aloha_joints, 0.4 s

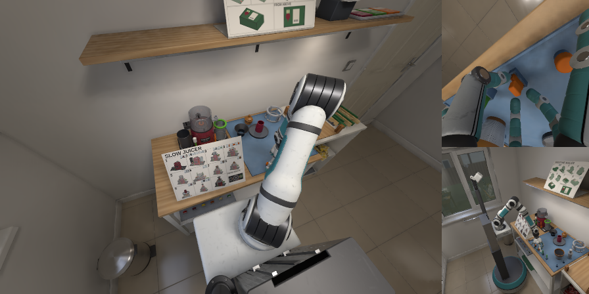R joints 44 37 118 -37 18 -10, 383 -381 49, 0 -26 -97, 100 -1 0, 38, tips 0 -27 147, 113 -37 129, 16 22 147, -16 22 146, -111 -36 131. Torso joints 777. Base. Head -20 52. Camera 12 159 857, 58 -21 -79, -34 -94 0
[0.775, 0.647, 2.055, -0.643, 0.313, -0.167, 0.24, 0.000, -0.027, 0.147, 0.113, -0.037, 0.129, 0.016, 0.022, 0.147, -0.016, 0.022, 0.146, -0.111, -0.036, 0.131, 0.777, 0.000, 0.000, 0.000, -0.349, 0.907]

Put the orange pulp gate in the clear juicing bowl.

[0.775, 0.647, 2.055, -0.642, 0.314, -0.168, 0.15, 0.000, -0.020, 0.147, 0.113, -0.037, 0.129, 0.012, 0.016, 0.147, -0.012, 0.016, 0.147, -0.113, -0.037, 0.129, 0.777, 0.000, 0.000, 0.000, -0.348, 0.907]
